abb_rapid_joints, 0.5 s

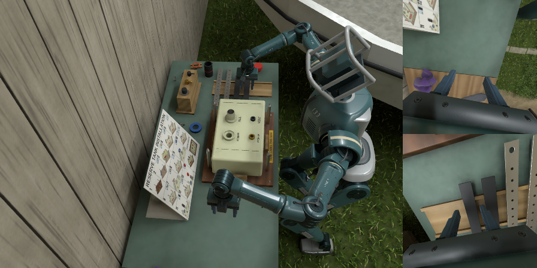R joints 84 76 -99 102 -94 76 -64, 413 -416 56, 0 0 -100, 100 0 0, 46. L joints 121 68 -104 81 -81 106 -84, 451 469 292, 0 0 -100, -99 10 0, 64. Torso joints 315. Base. Camera 354 1143 1593, 14 -61 -78, -99 -12 -8
T_ROB_R: MoveAbsJ [84.3,76.4,-98.8,101.5,-94.2,76.0,-64.0], vmax, fine, tool0;
T_ROB_R: g_MoveTo 45.6;
T_ROB_L: MoveAbsJ [121.0,68.4,-104.5,80.9,-81.4,106.2,-83.5], vmax, fine, tool0;
T_ROB_L: g_MoveTo 63.5;
Set_torso [314.7];
Set_base [0.0,0.0,0.0];

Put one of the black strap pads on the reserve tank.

T_ROB_R: MoveAbsJ [82.6,75.2,-99.4,100.1,-94.8,73.8,-64.1], vmax, fine, tool0;
T_ROB_L: MoveAbsJ [122.0,67.8,-104.6,80.1,-81.0,107.0,-83.8], vmax, fine, tool0;
Set_torso [306.8];
Set_base [-0.1,-0.1,0.0];
